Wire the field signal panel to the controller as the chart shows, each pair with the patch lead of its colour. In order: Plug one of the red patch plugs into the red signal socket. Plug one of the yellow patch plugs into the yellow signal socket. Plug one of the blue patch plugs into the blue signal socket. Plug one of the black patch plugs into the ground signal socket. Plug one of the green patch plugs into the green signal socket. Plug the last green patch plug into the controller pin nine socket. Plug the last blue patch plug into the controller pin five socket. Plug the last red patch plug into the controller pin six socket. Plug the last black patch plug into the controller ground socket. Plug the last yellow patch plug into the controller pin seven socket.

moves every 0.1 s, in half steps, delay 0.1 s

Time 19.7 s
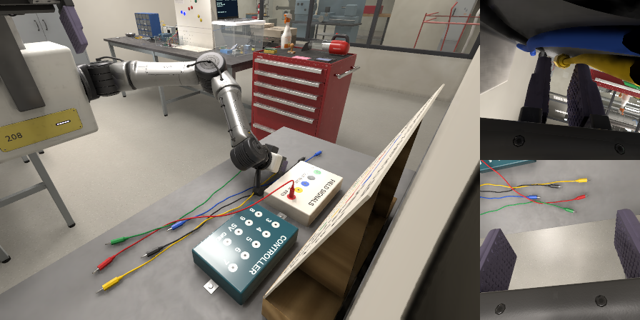C533 R434515338532591472434500425094e353505314 L534615417562557554428514568019e477552459

hold
L500500500
hold
hold
hold
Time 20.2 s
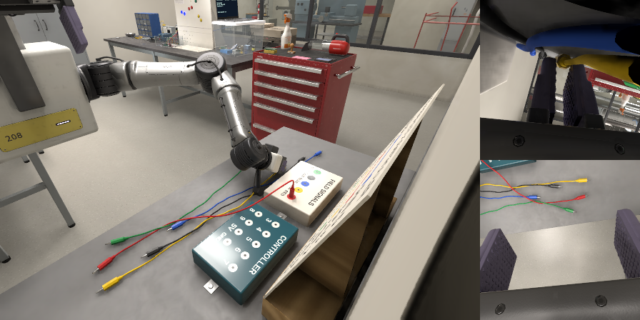C533 R434515338532591472434500425094e353505314 L534615418562557554428514568011e477552460

hold
hold
L500484500
L500466500497498502500
L503446498487488509500
L507436493475478517500
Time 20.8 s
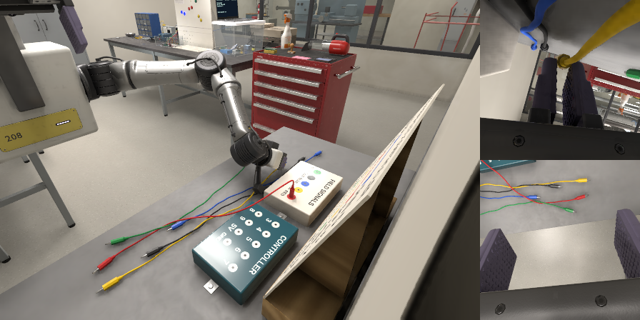C533 R434515338532591472434500425094e353505314 L534611417561559554427514567011e477550461

L509434482465468523500e496472498
L510440472457464526500e497478485
L509450463452462525500e498488479
L507458459450462522500e500496478
L505466458448462520500e497500485
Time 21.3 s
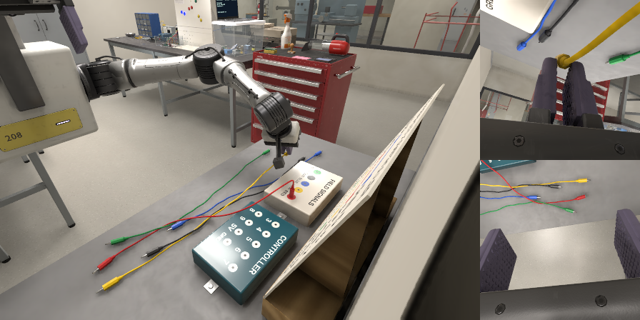C533 R434515338532591472434500425094e353505314 L536596411531586541408515536011e476545459

L504472456447462518500e500504486
L504480456445464515500e502508499
L504484456445464511500e500508514
L503488457442464507500
L500490457443466505500
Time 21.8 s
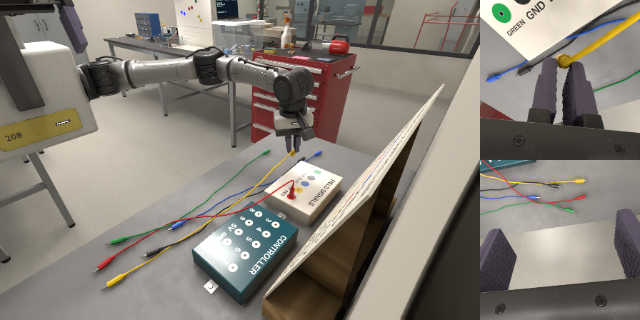C533 R434515338532591472434500425094e353505314 L537589399510599501401510497011e476546457

L499496455442466500500
L498504453442466496500
L498518453445470493500
L498530453451474492500
L500540461466482492500
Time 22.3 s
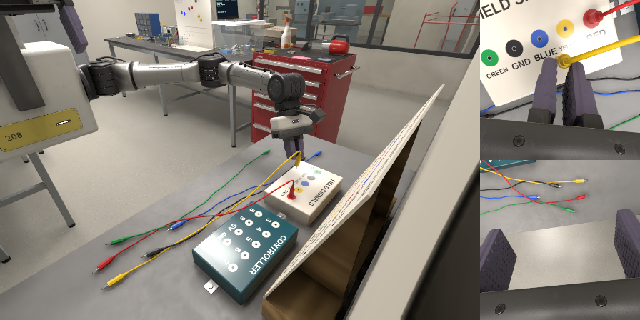C533 R434515338532591472434500425094e353505314 L537591388518588457406502465010e477552469

L503544472481492493500
L504540481493498497500
L504530488e501510487
L503516493e500498493
hold
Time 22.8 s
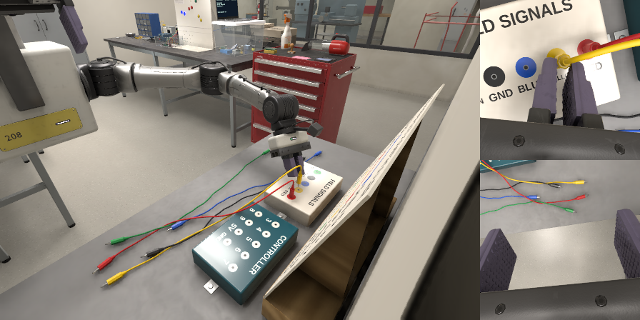C533 R434515338532591472434500425094e353505314 L538600382523582448409500459010e477559470

L500500500500500500500
hold
L500500500
L501504502
L503506501
L503508501
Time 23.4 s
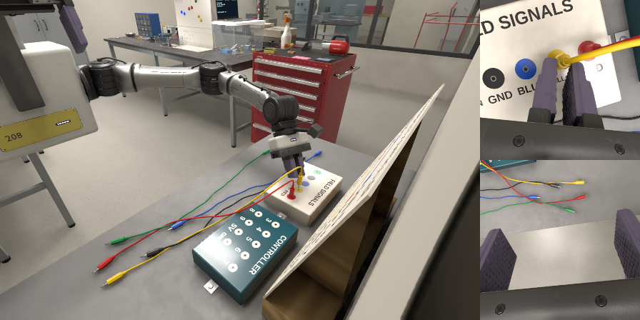C533 R434515338532591472434500425094e353505314 L538600382524582448409500459010e477558470

L499508498
L500510500
L500510500
L500510500
L500510500
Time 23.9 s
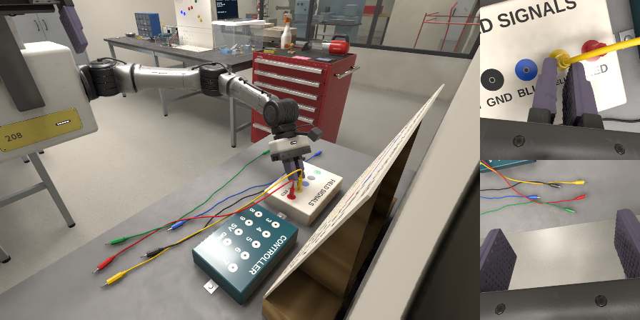C533 R434515338532591472434500425094e353505314 L538602382524582448409500459010e477560470

L500510500509500503500
L498506501520500508500
L499504503525500512500
L498504504522500512500
L498508504507500503500
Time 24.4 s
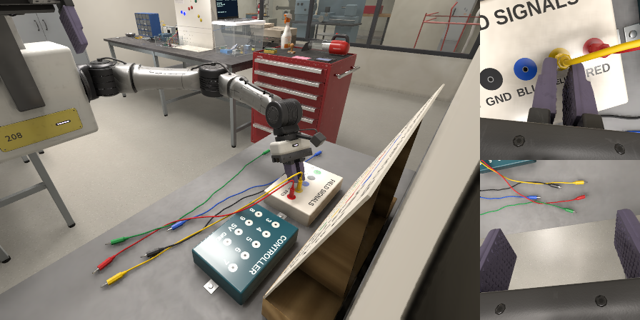C533 R434515338532591472434500425094e353505314 L538603381519588456409500459011e477558464

L498512504492500496500
L498516504488500493500
L497518502
L497520502499500498500
L497522502
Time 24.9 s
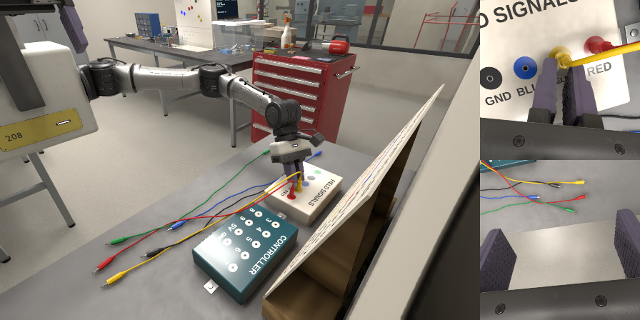C533 R434515338532591472434500425094e353505314 L538604382521586454409500459010e477559466

L497518502
hold
hold
L498508501
L498502501504500502514
L498500501504500502510
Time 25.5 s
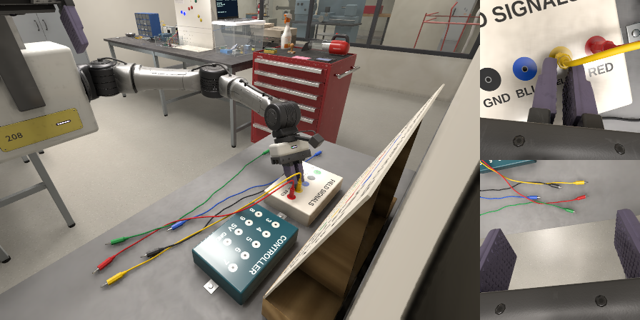C533 R434515338532591472434500425094e353505314 L538605382521586453409501460010e477560467

L498500501501500502500
hold
hold
hold
hold
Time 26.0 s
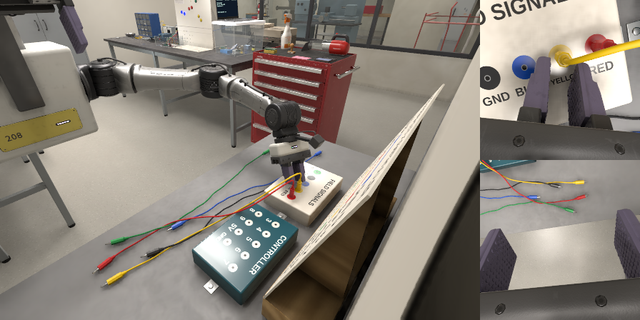C533 R434515338532591472434500425094e353505314 L538605382520586454409500459020e477560467

hold
hold
L497486507
L494470516
L490450528503502501500
L486440541507506503524e497466536
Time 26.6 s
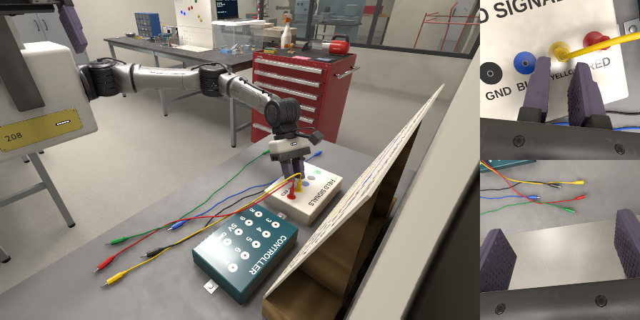C533 R434515338532591472434500425094e353505314 L537602383520586454409500460020e477559468

L487434557520518508500e497456521
L491436573534530511500
L502450585547538512500
L511468592553544510500
L521486589556546508500
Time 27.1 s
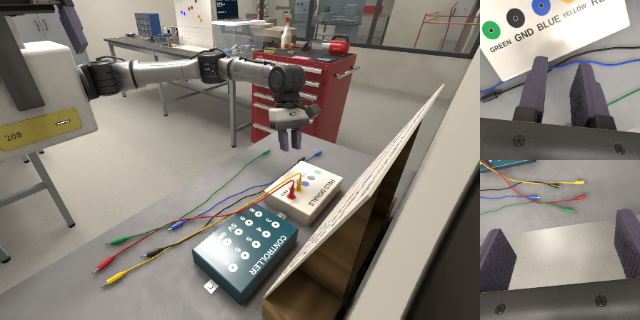C533 R434515338532591472434500425094e353505314 L535587399508596471403501477029e476549473

L529492586555546504500
L535494585557544498500
L538498583556544494500
L547502577555544489500e498488472
L554506570555546485500e498492479
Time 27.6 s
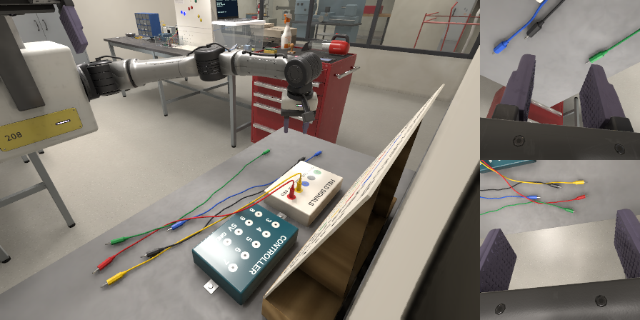C533 R434515338532591472434500425094e353505314 L543584422504598518402501518044e476544463

L561512565554546480500e499500491
L565522558551546475500
L567538546549546472500
L569552535545544470500
L559562520536538471500
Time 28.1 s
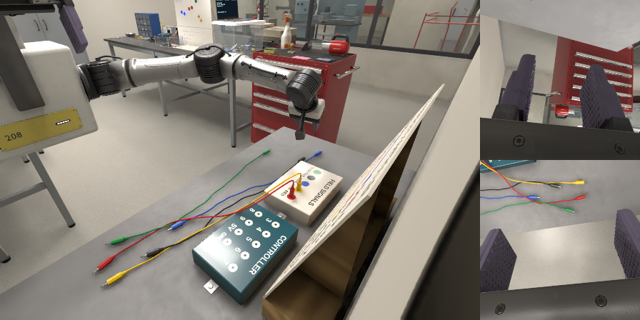C533 R434515338532591472434500425094e353505314 L558589438535578552417500555044e476545462

L546566510528530477500
L532562505518520483500
L521550503509512489500
L510530501504506495500
hold
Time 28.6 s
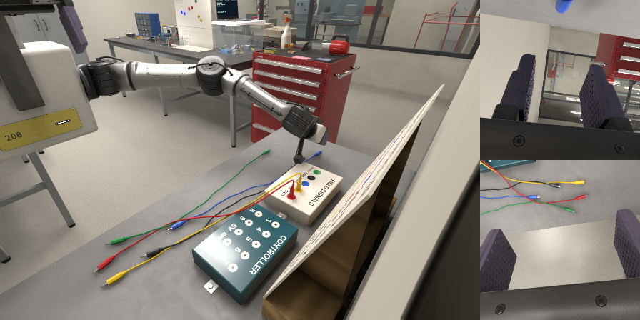C533 R434515338532591472434500425094e353505314 L569603441559558556431500573044e477555460

hold
hold
L507518500500502500475
L510536501500504500500
L507548500
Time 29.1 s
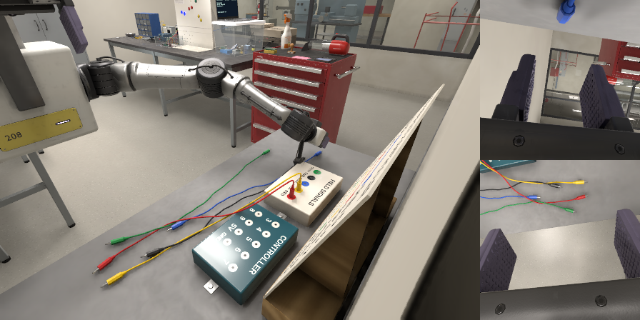C533 R434515338532591472434500425094e353505314 L570606441560557555432500574044e477557459

L503546501
L502538499500502500500
L502526499
hold
L500504500
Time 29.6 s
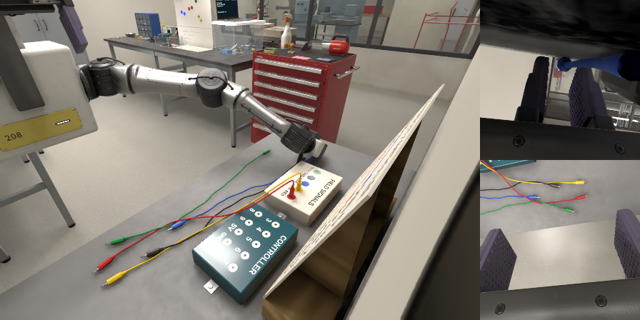C533 R434515338532591472434500425094e353505314 L571616441561557554434500575020e476564456

L500504500500500500480
hold
hold
R500500500
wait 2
L498490501498500501500e503484501
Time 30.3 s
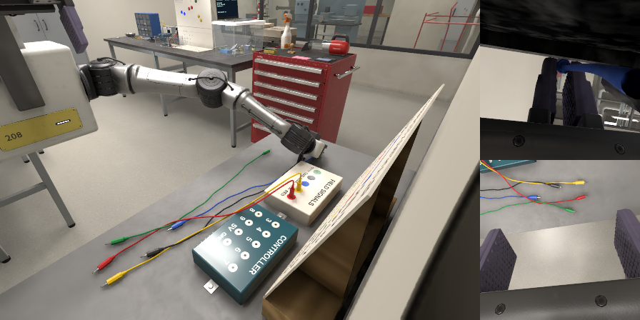C533 R434515338532591472434500425094e353505314 L571616441561557554434500575010e476564456

L495472503497498502500e503472512
L485446503493492507500
L468432502486482514500
L443428487475472524500
L425432474465464531500
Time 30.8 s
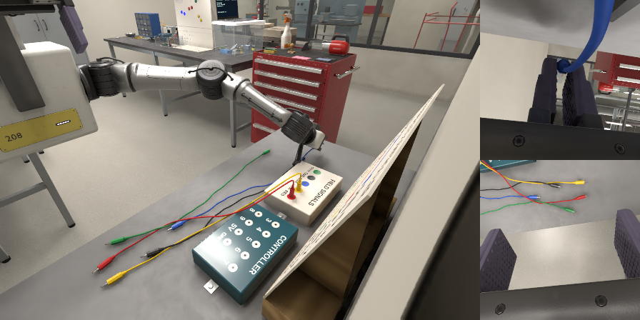C533 R434515338532591472434500425094e353505314 L568607441555563554429500571010e477556460

L424446459459458532500
L434460452455456530500
L446470445453456527500
L453476440451456523500e497488488
L460482440448456520500e496490498
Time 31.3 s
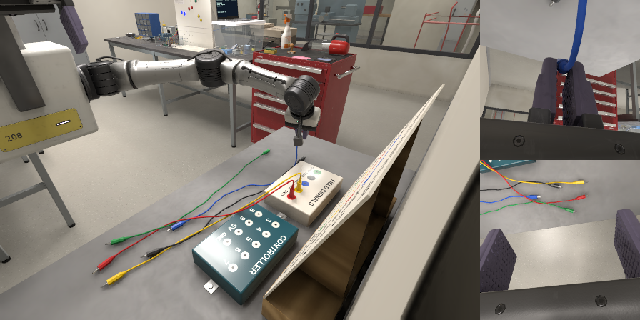C533 R434515338532591472434500425094e353505314 L551594431519590539409501542010e477548462

L466482439447458514500
L473484438446458510500
L480486438447458507500
L492488433446456502500
L504490430446456498500
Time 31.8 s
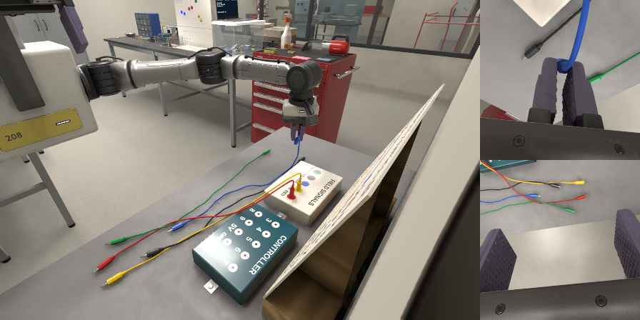C533 R434515338532591472434500425094e353505314 L543590415500600496400501504010e477548465

L514498423445458493500
L518506423447458490500
L510520426453464488500
L502530434463472488500e499528520
L498540451477482491500e500522507
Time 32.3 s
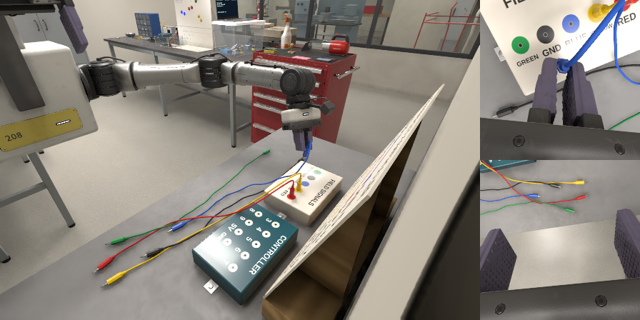C533 R434515338532591472434500425094e353505314 L545590397515588455405500468010e477554471

L498544465489490495500e499518496
L499540477496496498500
L499528484
L500514493
L499506498
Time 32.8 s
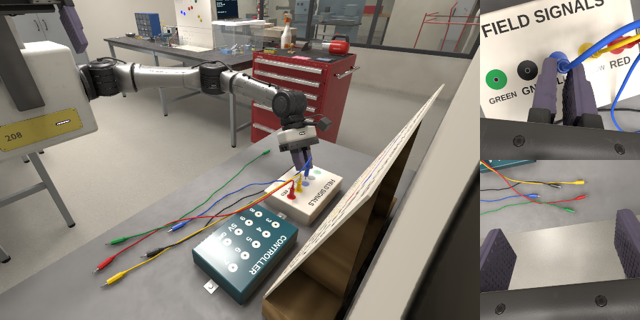C533 R434515338532591472434500425094e353505314 L544599388523582448409500459010e477559470

hold
hold
hold
L503502501
L503506501
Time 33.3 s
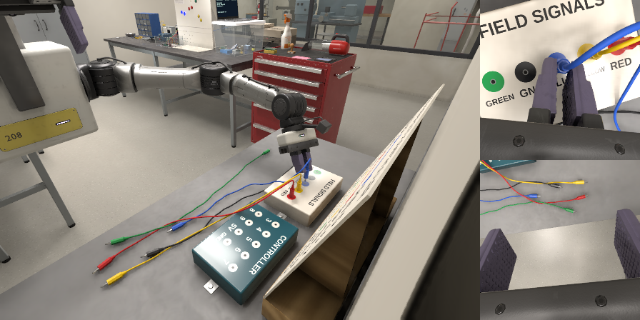C533 R434515338532591472434500425094e353505314 L544600387523582448409500459010e477559470

L500508500
L500510500
L500510500
L500510500
L500510500
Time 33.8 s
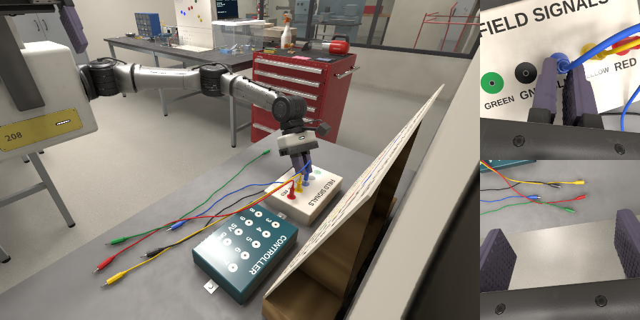C533 R434515338532591472434500425094e353505314 L545602388523582448409500459010e477560470

L500512500502500499500
L498510501509500503500
L499508503521500510500
L498506504528500513500
L497506507527500511500
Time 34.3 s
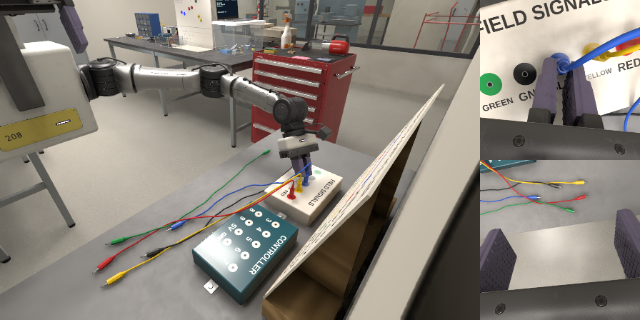C533 R434515338532591472434500425094e353505314 L545604387521586453409500459010e477560467

L497510507509500503500
L496514505493500497500
L496518505489498495500
L496520505
L497520502500500500500
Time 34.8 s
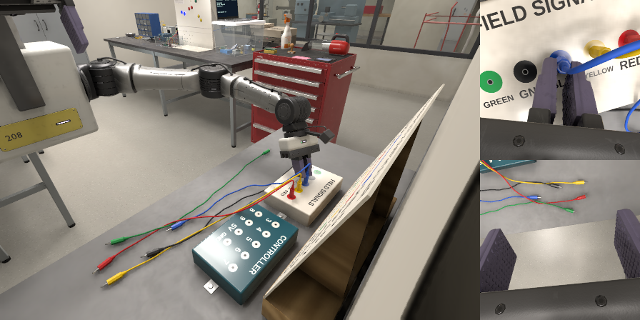C533 R434515338532591472434500425094e353505314 L545604388520588456409500459010e477560465

L497520502
L497518502
hold
hold
L497510502
L499502503503500501515
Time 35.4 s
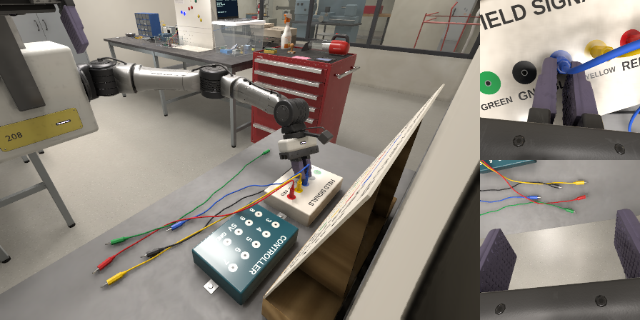C533 R434515338532591472434500425094e353505314 L545605388520587455409500459010e477561466

L498502501503500501510
hold
hold
L500500500
hold
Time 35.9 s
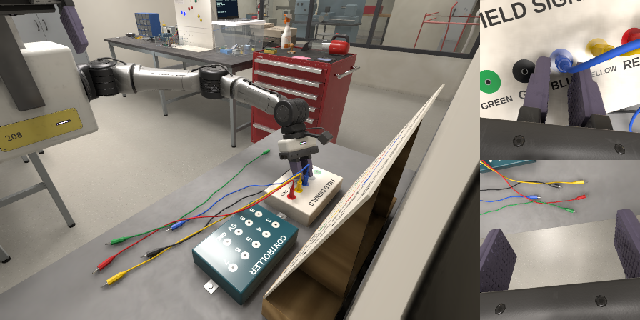C533 R434515338532591472434500425094e353505314 L544606388520587456409500459020e477560466

hold
hold
hold
L496486508
L494470516
Re500500500 L491454526503502501500e500470529
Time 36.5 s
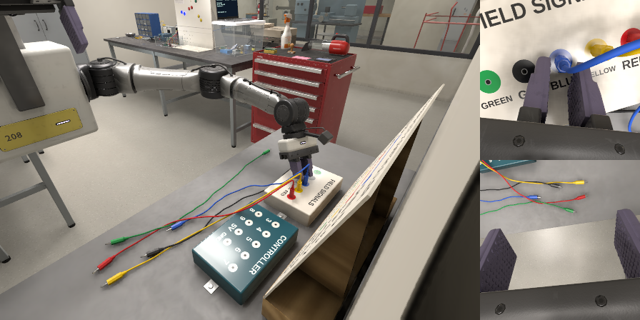C533 R434515338532591472434500425094e353505314 L544605388520587456409500459020e477560466

L488444532507506503524
L484436544517520508500
L484436559529536512500
L485448568538546510500
L490466572543550507500
